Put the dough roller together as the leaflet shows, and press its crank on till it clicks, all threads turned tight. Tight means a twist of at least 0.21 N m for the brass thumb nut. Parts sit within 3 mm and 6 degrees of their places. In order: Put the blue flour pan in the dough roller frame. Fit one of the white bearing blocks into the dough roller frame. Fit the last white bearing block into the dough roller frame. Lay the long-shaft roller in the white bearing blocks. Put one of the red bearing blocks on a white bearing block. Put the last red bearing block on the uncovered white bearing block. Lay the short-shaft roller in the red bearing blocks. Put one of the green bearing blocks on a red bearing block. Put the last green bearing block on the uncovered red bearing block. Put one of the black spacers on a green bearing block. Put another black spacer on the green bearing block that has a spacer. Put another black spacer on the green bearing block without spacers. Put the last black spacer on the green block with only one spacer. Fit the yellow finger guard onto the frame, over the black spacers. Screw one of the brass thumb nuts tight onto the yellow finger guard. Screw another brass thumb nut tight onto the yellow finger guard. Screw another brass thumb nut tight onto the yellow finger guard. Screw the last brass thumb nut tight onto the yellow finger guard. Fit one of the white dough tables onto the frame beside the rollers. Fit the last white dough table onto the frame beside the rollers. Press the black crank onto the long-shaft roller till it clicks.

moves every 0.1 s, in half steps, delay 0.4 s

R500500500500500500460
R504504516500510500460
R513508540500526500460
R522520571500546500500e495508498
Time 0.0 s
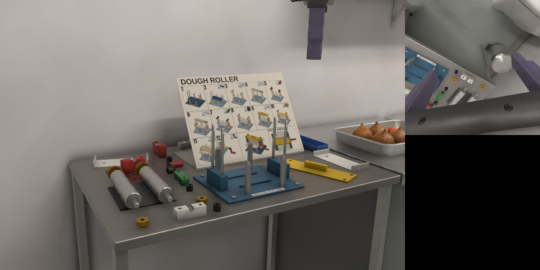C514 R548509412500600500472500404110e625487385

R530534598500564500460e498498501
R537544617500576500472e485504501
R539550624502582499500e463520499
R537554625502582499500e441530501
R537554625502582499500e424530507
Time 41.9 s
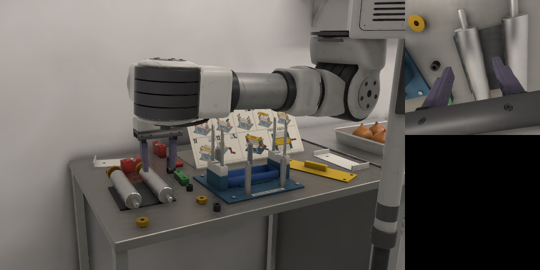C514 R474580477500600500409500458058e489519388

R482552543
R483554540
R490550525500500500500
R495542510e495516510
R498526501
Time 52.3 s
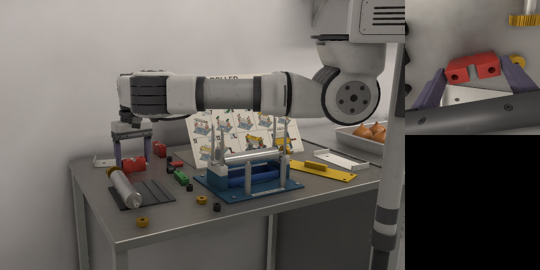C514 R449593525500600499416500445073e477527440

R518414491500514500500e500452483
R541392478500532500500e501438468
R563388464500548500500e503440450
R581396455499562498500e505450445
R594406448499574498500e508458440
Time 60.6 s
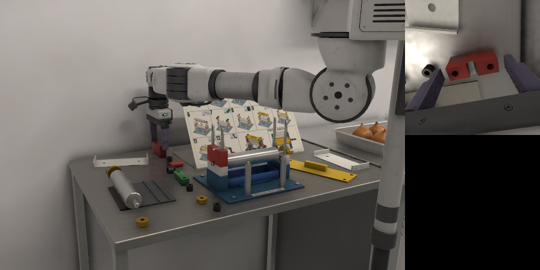C514 R463592566500600500452500588090e491527481

R500500500500500500460
R500500500500500500460
R500500500500500500460
R500500500500500500460
R500500500500500500490
R500496500500500500490
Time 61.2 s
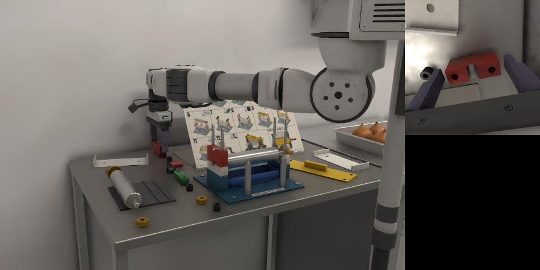C514 R463593566500600500452500588083e491528481

R497472497500500500490
R493444492
R488414474
R489396453e474440448
R502392429
R526402414
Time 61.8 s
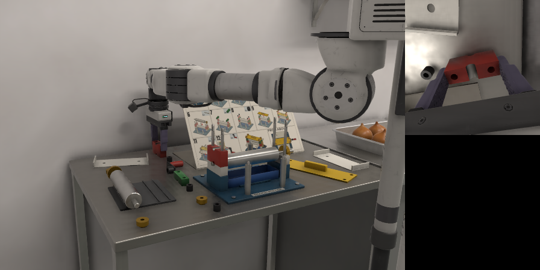C514 R463591566500600500452500588071e490527480

R553416406
R572430407499502498500e476458400
R592444415e485462407
R605454421e492466422
R615462430e498474441
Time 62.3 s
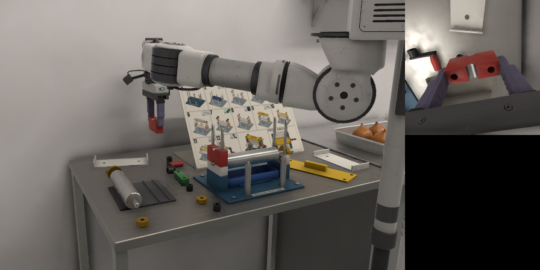C514 R463567552499600500452499588071e483514464

R622468438e501476457
R627474447e503478473
R632480453499502498500e505480490
R635484461e508474505
R637488467e509474520
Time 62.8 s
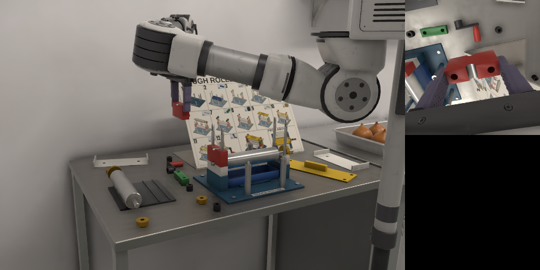C514 R487552530499600500453499588071e480505441

R639492472e511474536
R638494477e515474552
R628496483e520470561
R613500488499502498500
R587504493e514498561
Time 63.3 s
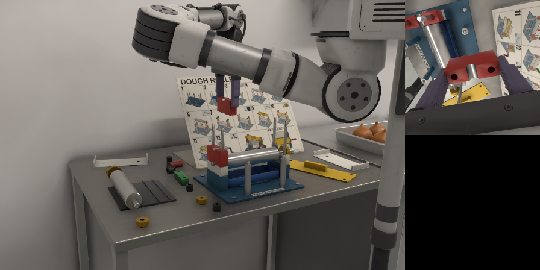C514 R521547519499600500453499589071e481498439

R559506498499500498500e505522554
R530504500e502522533
hold
hold
hold
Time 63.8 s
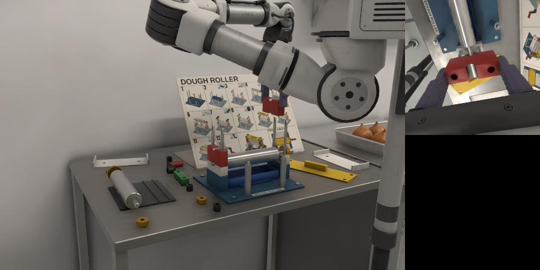C514 R551546514499600500454500589071e485492453

R500508500
R500516500
R500518500
R500518500
R499520498
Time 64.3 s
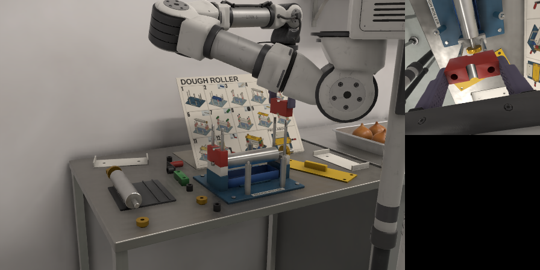C514 R555547514500600500454500589071e486495457

R500520500
R500520500
R500520500
R500512500
R500504500
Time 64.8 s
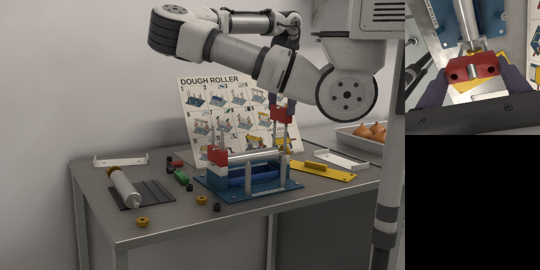C514 R555552514500600500454500589071e485497458

hold
hold
R500528500
R500556500e496520506
R500572500e494528507
R500572500e494530507
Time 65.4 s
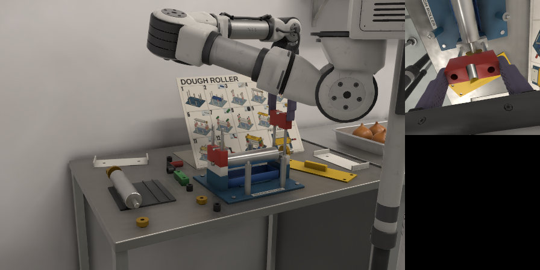C514 R555556514500600500454500589071e484499458

R500560500e496526508
R500542500
R500522500
hold
hold
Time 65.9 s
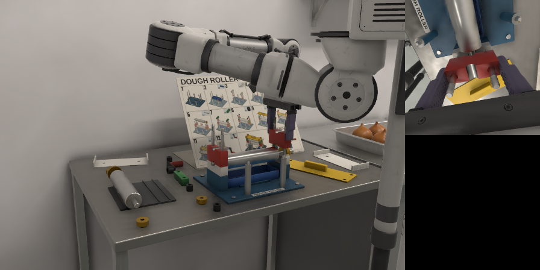C514 R555571514500600499454500589071e483504460

hold
R500500500500500500514
hold
hold
hold
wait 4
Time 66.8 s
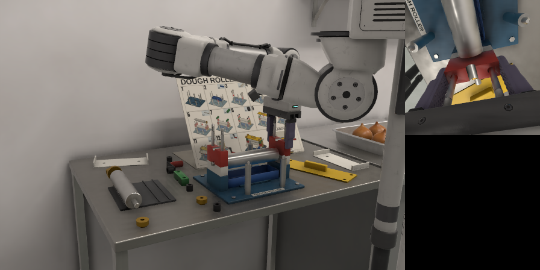C514 R555575514500600500454500589071e483507461

R498484501
R497458499500498500500
R479436489500490500500
R448428474500476500500e489466423
R415430461500464500500e486468388
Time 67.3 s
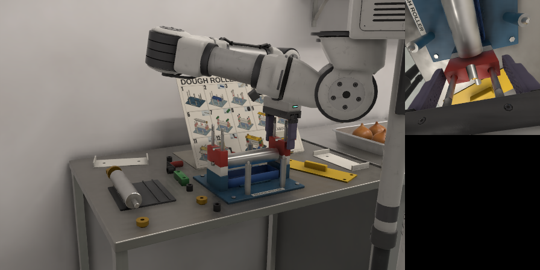C514 R555575514500600500454500589085e483507461

R395436451500454500500e489478367
R384444447500448500500e497486358
R379452444500446500500
R377462443498446501500
R374470442498444501500
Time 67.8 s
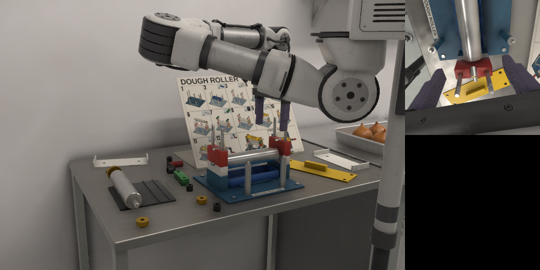C514 R545560509500600500441500581085e481501446

R372478443498444501500e528500396
R372484443500444500500e532498407
R372496441500444500500e530504421
R372508441498442501500e525510435
R372524443498444501500e520516450
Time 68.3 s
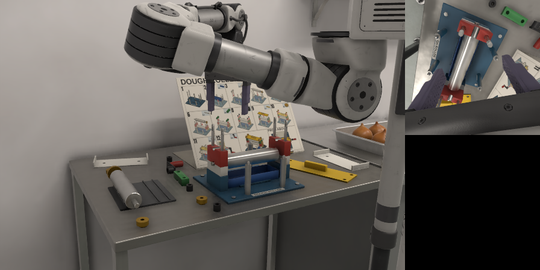C514 R513548495500600500410500543085e483500411

R376542446499446503500e515520460
R388566450499450503500e510530469
R403590457499456503500e502542478
R426606468501468502500e498548488
R453610481501480502500e495550493
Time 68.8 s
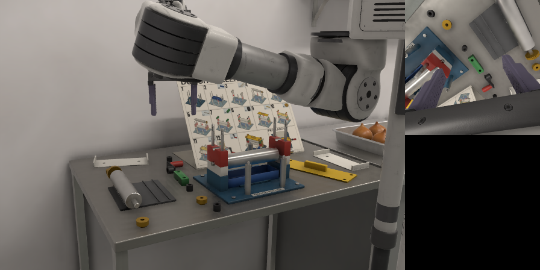C514 R480548479501600500400501493085e490502391

R473598491501490502500e495546498
R489574498501496502500
R498544501
R501518502498500501500
hold
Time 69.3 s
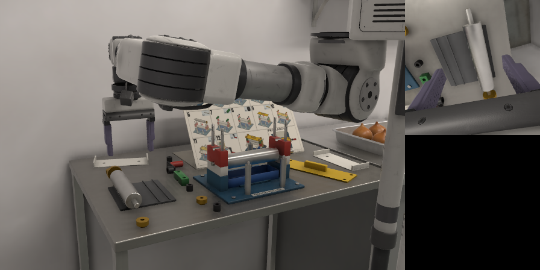C514 R458570469501600500409501459085e491513385

R500500500500500500500
R500500500
R495510510500500500473
R488528526
R484544538
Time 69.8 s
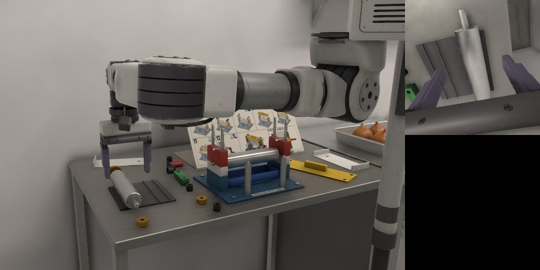C514 R456581468500600499409500458085e490518385

R481552541
R485552533
R492548518e490518519
R498534505
hold
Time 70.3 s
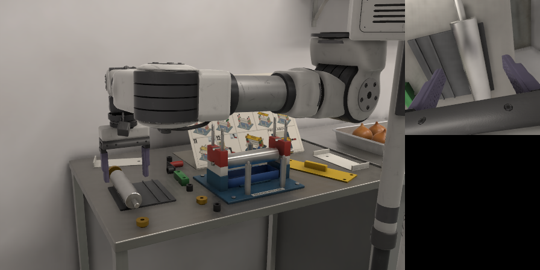C514 R454586473501600499409500458085e488521390

hold
R500500500
hold
R500500500500500500460
R500500500500500500460
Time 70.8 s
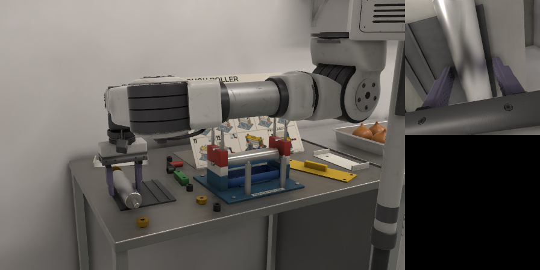C514 R452596477500600499409500458058e485526395

R500500500500500500460
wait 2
R500500500500500500460
R500500500500500500490
R500500500500500500490
R503482501500500500490
R504448500500502500500
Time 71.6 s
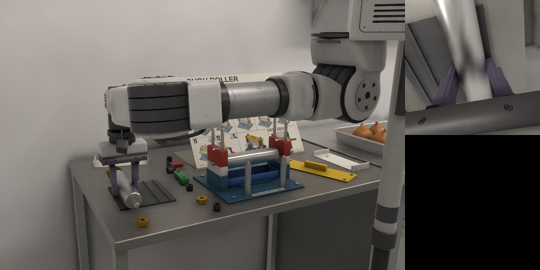C514 R452596477500600500409500458040e485526394

R522412507500512500500
R548384514500526500500e504442499
R575382524500540500500e504438500
R591392528500550500500e504444505
R604408532500556500500e500458513
R611416536500560500500e497462520
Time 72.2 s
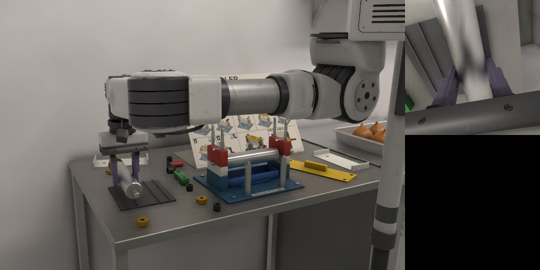C514 R454587478500600500408500461039e485522394

R618424537500564500500e493466528
R623430538500566500500e489470540
R625440539500568500500e486474554
R629448542501570497500e484474568
R631462543499570498500e480480580
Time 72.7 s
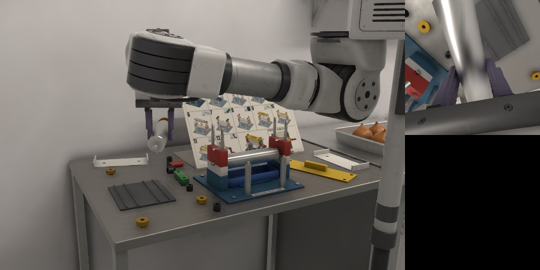C514 R477561485500600499400500504039e486509396

R633474543500570500500e481482594
R621496539500566500500e483496598
R601520531501556497500e489504587
R570538521501538497500
R538542511499520498500
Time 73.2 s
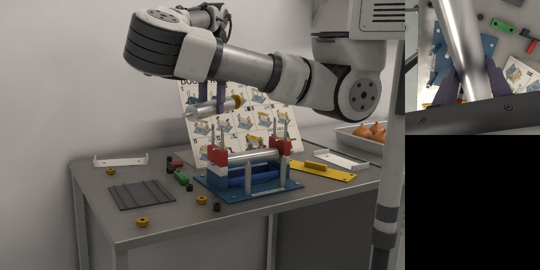C514 R510547495499600499421500561039e482502411

R515532507499508498500
R505514502
hold
hold
hold
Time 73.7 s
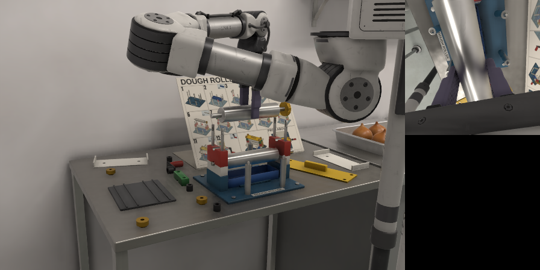C514 R532553502499600499453501588039e479503430

R500516500
R500536500
R500554500
R500558500e496524501
R502546499e499516503
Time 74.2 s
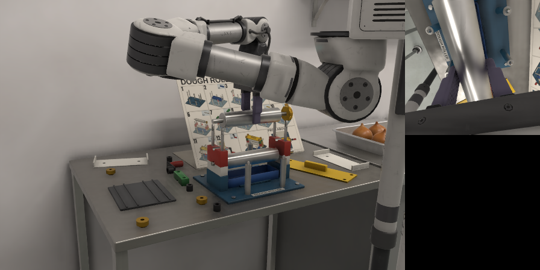C514 R533556502500600499454501589039e479505431

R502530499
R500520500
R500518500
R500510500
hold
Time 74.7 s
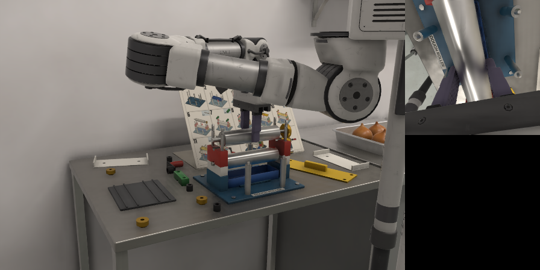C514 R533569503500600499454501589039e478510432

hold
R500500500500500500540
R500500500500500500540
R500500500500500500540
R500500500500500500540
R500500500500500500540
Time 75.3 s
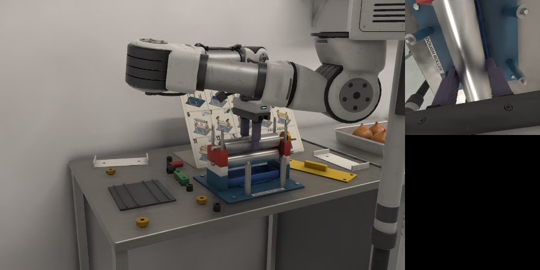C514 R533574503500600499454501589039e478513432

R502500499500500500532
hold
R500500500
R500496500
R500470500
R497442503
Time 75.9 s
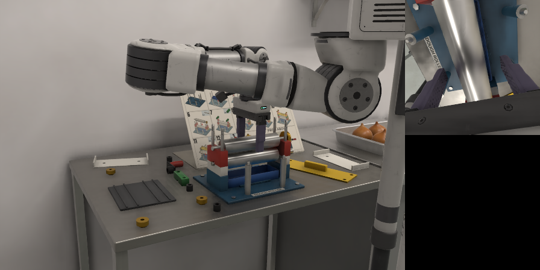C514 R533574503500600499454501589087e478513432

R483436513e506466498
R463446526
R428470548500502500500
R397492561500504500500e498512505
R376518556500506500500e496524501
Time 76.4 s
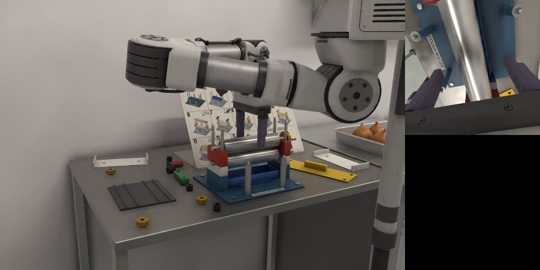C514 R533568503500600499454501589090e478511432

R370538540500506500500e495528487
R375560508500506500500
R388576479501506502500
R415586455503506501500
R443586444e506542434
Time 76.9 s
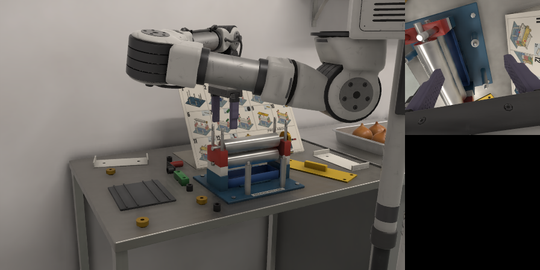C514 R512562515500600499456501590090e478510432

R473572455501502502500
R490552474
R498528490
hold
hold
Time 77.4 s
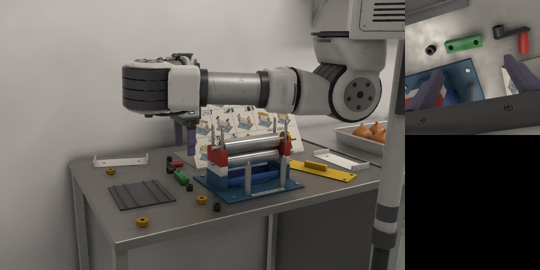C514 R487581509501600500461501592090e478522419

hold
R500524500500502500500
R500548500
R500554500
R500542500
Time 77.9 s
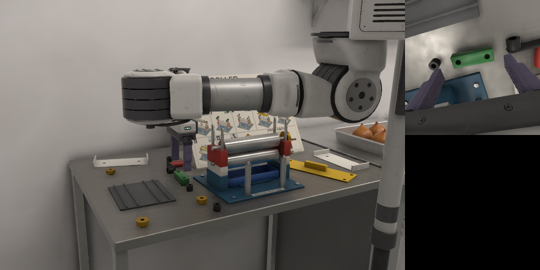C514 R486587505500600500461500592090e478525416

R500524500
hold
hold
R500500500
R500500500500500500460
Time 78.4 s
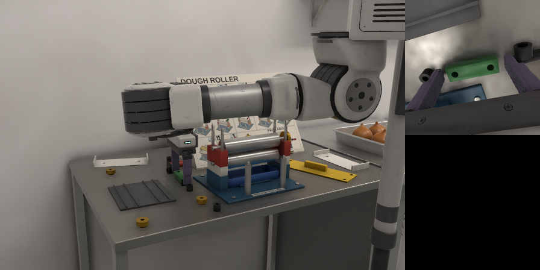C514 R486598505500600500462501592090e478531416

R500500500500500500460
R500500500500500500460
R500500500500500500460
R500500500500500500460
R500500500500500500490
R500494500500500500490
R502464499500500500490e499478498
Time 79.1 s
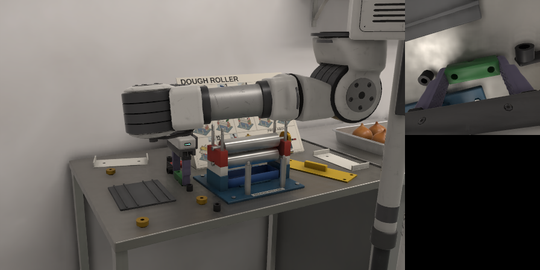C514 R486598505500600500462500592071e478531416

R504426499e499454496
R509390495e500438496
R516370490500498500500e504434492
R530362483500496500500e507434489
R544364475499496498500e510432481
R562376465499494498500e514436480
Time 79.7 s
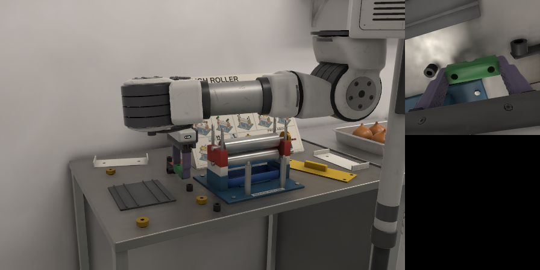C514 R486591505500600500462500592071e478526416

R574394458499492498500e516442475
R577434455500492500500e516458475
R571474457497494499500e513476476
R551510471499496498500
R527530486
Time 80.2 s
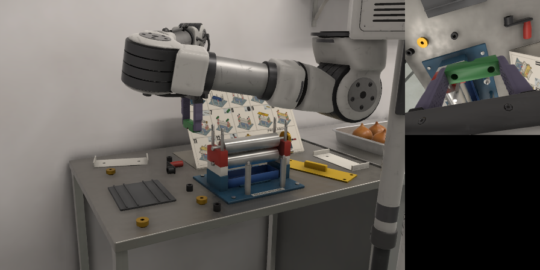C514 R495556500500600500459500591071e481509412

R509526497499498498500
R502512499
hold
hold
R500508500
